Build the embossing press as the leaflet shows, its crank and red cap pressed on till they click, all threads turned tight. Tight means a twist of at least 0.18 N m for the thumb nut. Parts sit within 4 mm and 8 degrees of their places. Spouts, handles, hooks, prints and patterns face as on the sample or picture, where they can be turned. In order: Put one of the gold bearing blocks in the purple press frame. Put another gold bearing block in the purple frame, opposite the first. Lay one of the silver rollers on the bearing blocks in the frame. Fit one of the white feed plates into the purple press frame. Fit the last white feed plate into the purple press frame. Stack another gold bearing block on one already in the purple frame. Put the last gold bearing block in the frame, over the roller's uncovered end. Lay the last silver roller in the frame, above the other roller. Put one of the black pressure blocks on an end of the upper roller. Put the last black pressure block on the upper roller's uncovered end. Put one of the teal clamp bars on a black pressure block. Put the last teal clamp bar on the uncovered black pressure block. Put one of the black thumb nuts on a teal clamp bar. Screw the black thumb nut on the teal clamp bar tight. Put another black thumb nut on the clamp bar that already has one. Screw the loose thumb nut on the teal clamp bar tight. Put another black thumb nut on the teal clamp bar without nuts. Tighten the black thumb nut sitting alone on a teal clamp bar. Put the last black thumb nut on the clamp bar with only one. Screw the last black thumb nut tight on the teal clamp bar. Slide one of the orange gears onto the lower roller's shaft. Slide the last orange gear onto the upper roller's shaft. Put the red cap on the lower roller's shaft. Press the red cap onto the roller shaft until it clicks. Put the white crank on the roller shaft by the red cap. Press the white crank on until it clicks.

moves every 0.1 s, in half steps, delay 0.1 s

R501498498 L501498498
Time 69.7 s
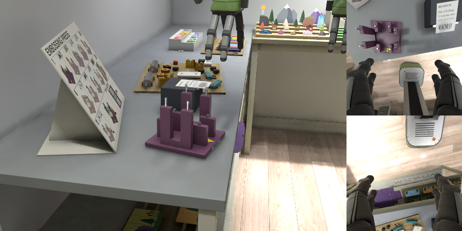C521 R632557565500600500459500409126t518426647i518574647m482574647r482426647e690521522 L533547498500600500541500591126t518574647i518426647m482426647r482574647e599500460

L503498490500498500500
L509500477500496500500
L513500454500490500500
L519500425500482500500
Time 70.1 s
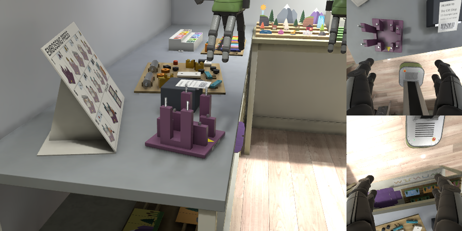C521 R631558565500600500459500409126t518426647i518574647m482574647r482426647e690521522 L534548493500600500537500593126t518574647i518426647m482426647r482574647e601502457

L525500405500478500500
L527502397500476500500
L526502394498474499500
L526502394498474499500
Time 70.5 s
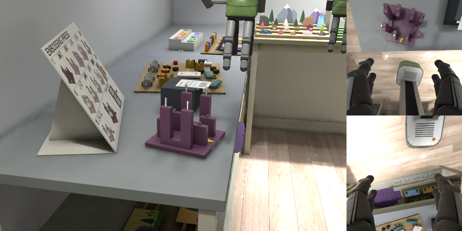C521 R632557565500600500459500409126t518426647i518574647m482574647r482426647e690521522 L540548471499600501520500598126t518574647i518426647m482426647r482574647e610507446

R502500501 L526502394498474499500
L526502394498474499500
L526502394498476499500
L527502393499476497500
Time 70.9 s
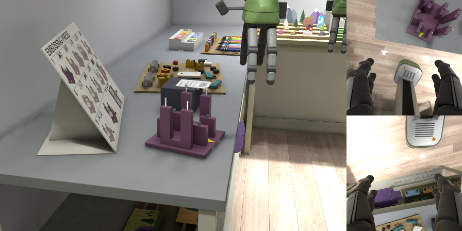C521 R632557565500600500459500409126t518426647i518574647m482574647r482426647e690521522 L546548446499600501499499600126t518574647i518426647m482426647r482574647e618510436

L527502393499474497500
L526502394498474499500
L526502394498474499500
L528502395498474499500
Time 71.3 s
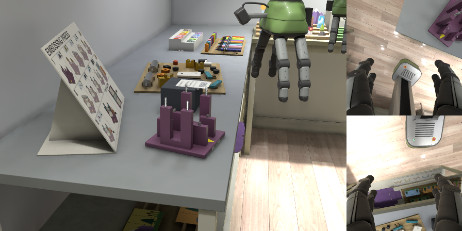C521 R632557565500600500459500409126t518426647i518574647m482574647r482426647e690521522 L551549422500600501479499598126t518574647i518426647m482426647r482574647e624510428

L526502399498476499500
L526502403498478499500
L520502424497482501500
L514502450497488501500
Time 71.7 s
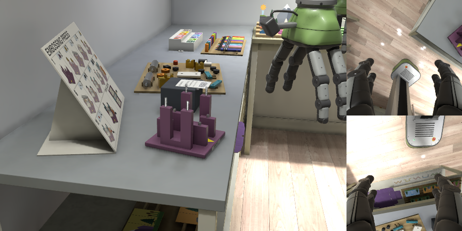C521 R631557565500600500459500409126t518426647i518574647m482574647r482426647e690521522 L556550405500600501466499594126t518574647i518426647m482426647r482574647e627511423

L507500476498494499500
L504498493
hold
hold
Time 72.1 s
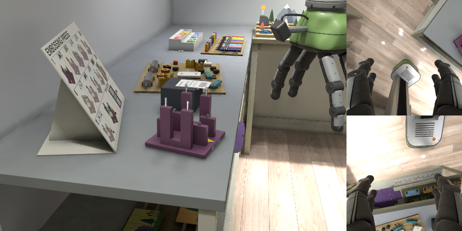C521 R631557565500600500459500409126t518426647i518574647m482574647r482426647e690521522 L557550402500600500463500593126t518574647i518426647m482426647r482574647e627510422

hold
hold
L504498500
hold
hold
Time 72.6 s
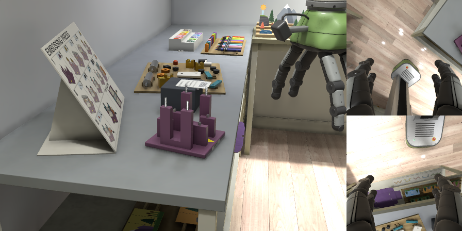C521 R631557565500600500459500409126t518426647i518574647m482574647r482426647e690521522 L557550402500600500463500593126t518574647i518426647m482426647r482574647e627510423

hold
hold
Re498508499
hold
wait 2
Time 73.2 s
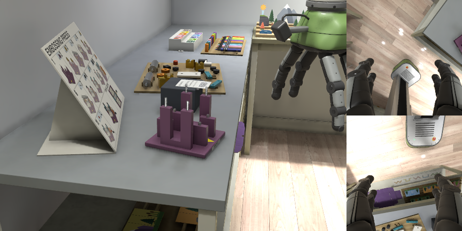C521 R631557565500600500459500409126t518426647i518574647m482574647r482426647e690522523 L557550402500600500463500593126t518574647i518426647m482426647r482574647e627511423

hold
B502499502
B508496507
B517491515
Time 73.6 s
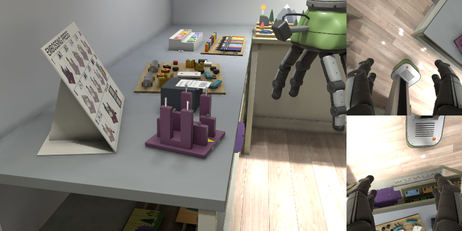C521 R630557565500600500460500408126t518426647i518574647m482574647r482426647e688522524 L557550401500600500462500593126t518574647i518426647m482426647r482574647e627511423

B526487523
B535483530
B542479536
B548476542
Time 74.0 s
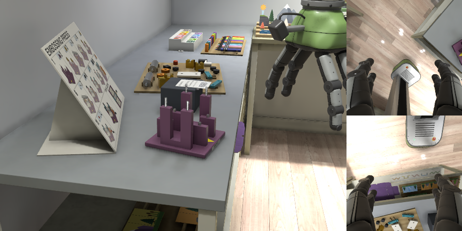C521 R608557573500600500469500405126t518426647i518574647m482574647r482426647e673522535 L552550403500600500453500588126t518574647i518426647m482426647r482574647e620511430

B552475546
B556474548
B557473550
B558473551
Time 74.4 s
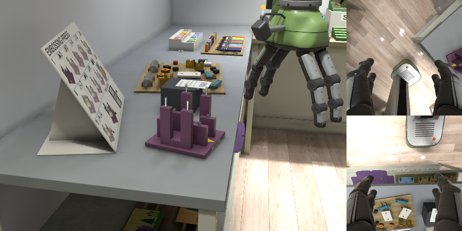C521 R579557579500600500482500402126t518426647i518574647m482574647r482426647e645522552 L546549403500600500442500581126t518574647i518426647m482426647r482574647e609511440

B556474549
B554475547
B549476543
B543479538
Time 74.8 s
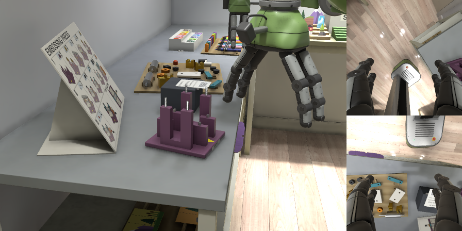C521 R546558581500600500497500400126t518426647i518574647m482574647r482426647e616522564 L538550402500600500431500572126t518574647i518426647m482426647r482574647e596511448

B537482532
B529486526
B520489518
L507498497 B512494511
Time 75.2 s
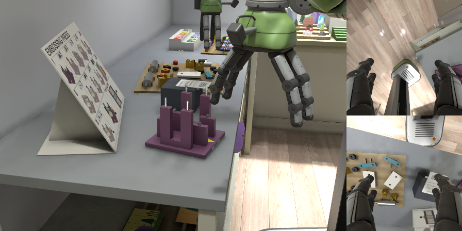C521 R526558580500600500505500400126t518426647i518574647m482574647r482426647e599522569 L534550401500600500425500566126t518574647i518426647m482426647r482574647e589511451

hold
hold
hold
hold
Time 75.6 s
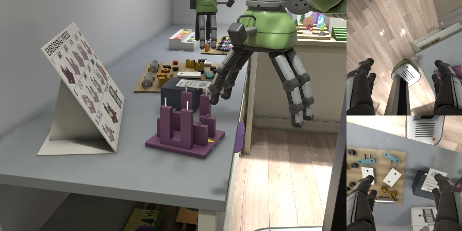C521 R527557580500600500505500400126t518426647i518574647m482574647r482426647e598522569 L535549401500600500425500566126t518574647i518426647m482426647r482574647e588511452

hold
hold
hold
hold
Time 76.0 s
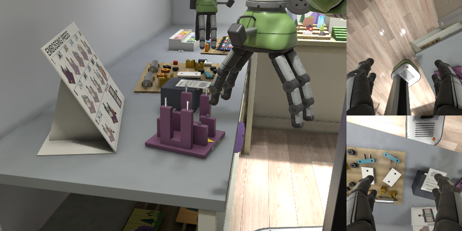C521 R526558580500600500505500400126t518426647i518574647m482574647r482426647e597522569 L534550401500600500425500566126t518574647i518426647m482426647r482574647e588511451

hold
R499502502500504500500t500502500i500499500m500499500r500501500
R492506505500510500500t500507500i500493500m500493500r500507500
R483512509500520500500t500512500i500488500m500488500r500512500e485504502
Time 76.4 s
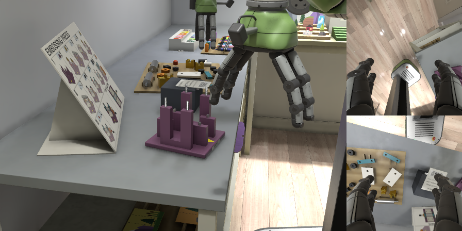C521 R525558580500600500502500400126t518429647i518571647m482571647r482429647e596522569 L535550401500600500425500566126t518574647i518426647m482426647r482574647e588511451

R476516513500530500500t500511500i500489500m500489500r500511500e479504504
R472522516500534500500t500509499i500490499m500490499r500510499e476504504
R470522515499536502500t500506500i500489500m500489500r500511500e475504506
R470520515501536503500t500504500i500489500m500489500r500511500e476502504
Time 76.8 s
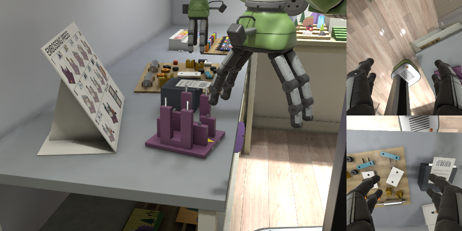C521 R519563583501600500477500403098t518442647i518557647m482557647r482443647e591523570 L534550401500600500425500566126t518574647i518426647m482426647r482574647e588511451

R472522516502536501500t500505500i500488500m500488500r500512500
R473522514502538501500t500507500i500489500m500489500r500511500
R470522515499538502500t500508500i500489500m500489500r500511500
R470522515499536502500t500509500i500488500m500488500r500512500
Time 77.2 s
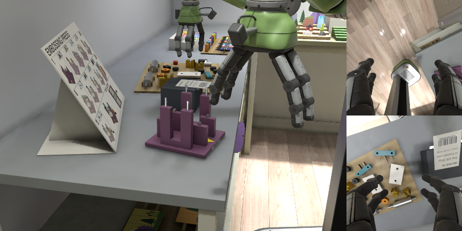C521 R512568586501600500451500413077t518450647i518543647m482543647r482457647e585525572 L535550401500600500425500566126t518574647i518426647m482426647r482574647e588511451

R470522515502536501500t500509500i500488500m500488500r500512500
R470522515502536501500t500509500i500488500m500488500r500512500
R470520515499536502500t500508500i500488500m500488500r500512500
R470520515499536502500t500511500i500495500m500495500r500505500
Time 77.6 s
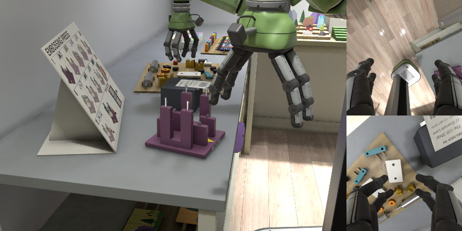C521 R504574589501600500427500432050t518462647i518527647m482527647r482473647e578528573 L534550401500600500425500566126t518574647i518426647m482426647r482574647e588511451

R470522515502536501500t500512500i500495500m500495500r500505500
R471522513502536501500t500512500
R471522513501538503500t500507498i500486496m500486496r500514496
R470522515501538503500t500502500i500499500m500499500r500501500
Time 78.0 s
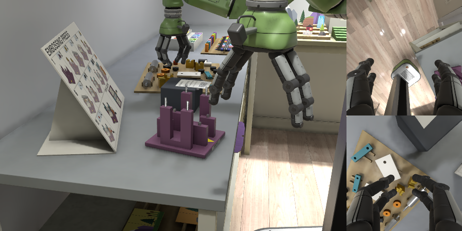C521 R498578592500600500412501452032t518474646i518523646m482523646r482477646e572529575 L534550401500600500425500566126t518574647i518426647m482426647r482574647e588511451

R470522515499536502500t500501500
R473520514500534500500t500501501
R476518513502532501500
R480512509501524503500
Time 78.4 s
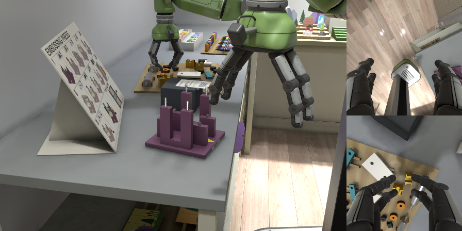C521 R491583595501600500403501477032t518476647i518524647m482524647r482476647e566529577 L534550401500600500425500566126t518574647i518426647m482426647r482574647e588511451

R490506505499514502500
R496502502
R502500501
hold
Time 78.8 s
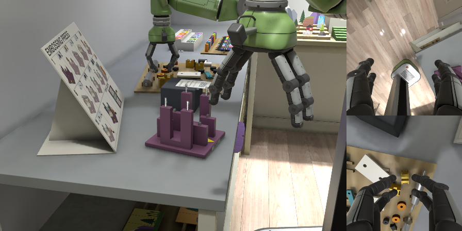C521 R490584595500600500401500483032t518476647i518524647m482524647r482476647e564529577 L534550401500600500425500566126t518574647i518426647m482426647r482574647e588511451

hold
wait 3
R503498502
hold
hold
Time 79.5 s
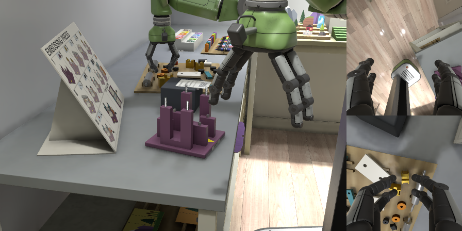C521 R490584596500600500401500483032t518476647i518524647m482524647r482476647e564529577 L534550401500600500425500566126t518574647i518426647m482426647r482574647e588511451

hold
R501504498
R500510496
R499520495
R499526495
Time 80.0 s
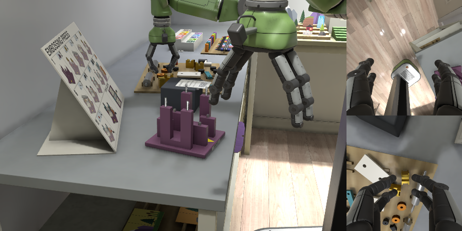C521 R490586595500600500401500483032t518476647i518524647m482524647r482476647e564529577 L534550401500600500425500566126t518574647i518426647m482426647r482574647e588511451

R499528497
R500524500
R503518499
R503510499
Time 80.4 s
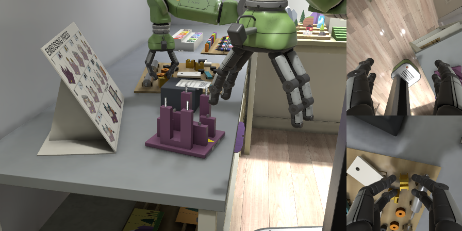C521 R489592594500600500401500483032t518476647i518524647m482524647r482476647e564530577 L534550401500600500425500566126t518574647i518426647m482426647r482574647e588511451

hold
hold
hold
Rt500508500i500495500m500495500r500505500
hold
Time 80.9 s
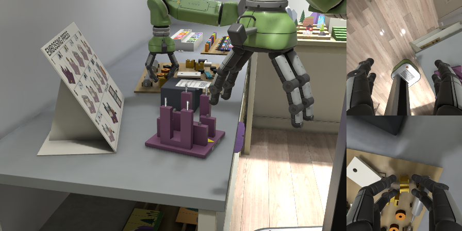C521 R489593594500600500401500483030t518477647i518523647m482523647r482477647e564530577 L534550401500600500425500566126t518574647i518426647m482426647r482574647e588511451

Ri500495500m500495500r500505500
Ri500495500m500495500r500505500
hold
hold
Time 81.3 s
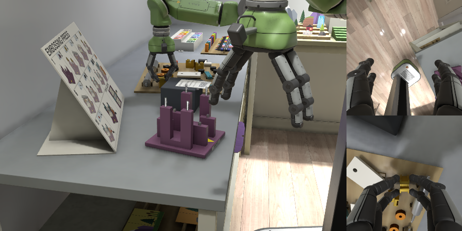C521 R489593594500600500401500483018t518483647i518518647m482518647r482482647e564530577 L534550401500600500425500566126t518574647i518426647m482426647r482574647e588511451

Ri500497499m500497499r500503499
Ri500497499m500496499r500504499
Rt500501499i500496498m500495498r500505498
Rt500502499i500495498m500494498r500506498
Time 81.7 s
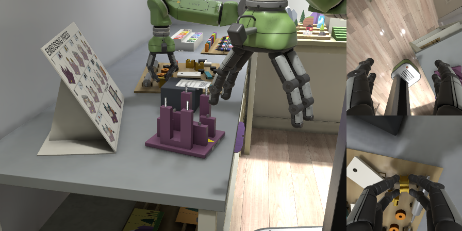C521 R489593594500600500401500483017t518483647i518516646m482517647r482483647e564530577 L534550401500600500425500566126t518574647i518426647m482426647r482574647e588511451

hold
Rt500503499m500494498r500507498
R502496501
R502484501
R503466499
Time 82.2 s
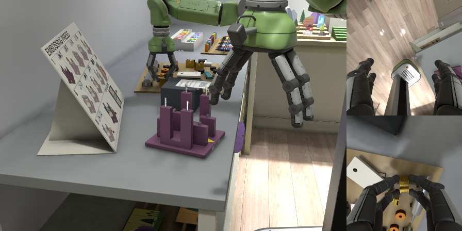C521 R489591594500600500401500483016t518484646i518516646m482517647r482483647e564530577 L534550401500600500425500566126t518574647i518426647m482426647r482574647e588511451

R503444488500498500500
R504428474500494500500
R506428448500488500500
R509440424500484500500
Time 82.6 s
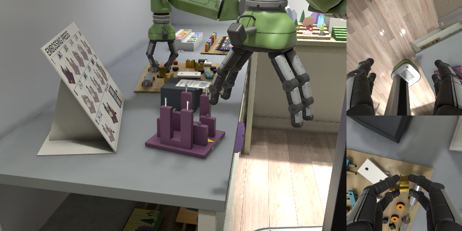C521 R490577586500600500403500477016t518484646i518516646m482517647r482483647e565528575 L534550401500600500425500566126t518574647i518426647m482426647r482574647e588511451

R510446410501482498500
R510448406501480498500
R511450404498478499500
R511450404498478499500
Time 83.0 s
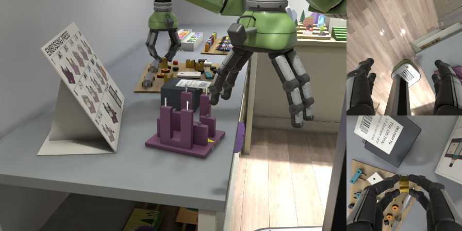C521 R492567568500600501407500464016t518484646i518516646m482517647r482483647e566526568 L534550401500600500425500566126t518574647i518426647m482426647r482574647e588511451

R512452402498478499500
R513454401498478499500
R512458400498478499500
R513466398498478499500
